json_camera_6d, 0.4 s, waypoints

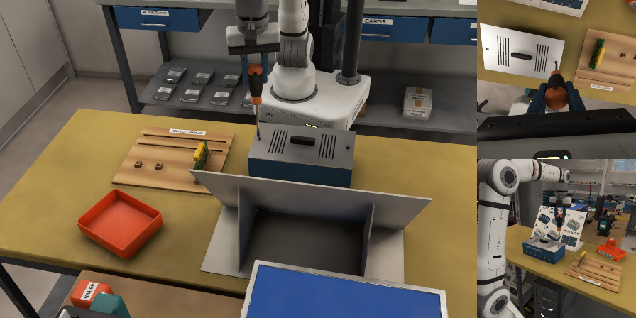R 39 -186 1037, 7 74 67, -100 8 2, 31. Camera 1712, -7 -74 -67
{"arm": {"position": [0.039, -0.186, 1.037], "rotation": [0.037, 0.666, -0.745, -0.997, 0.077, 0.019], "gripper": 0.031}}

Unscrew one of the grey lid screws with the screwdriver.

{"arm": {"position": [0.042, -0.185, 1.036], "rotation": [-0.809, 0.435, -0.396, -0.583, -0.506, 0.635], "gripper": 0.000}}
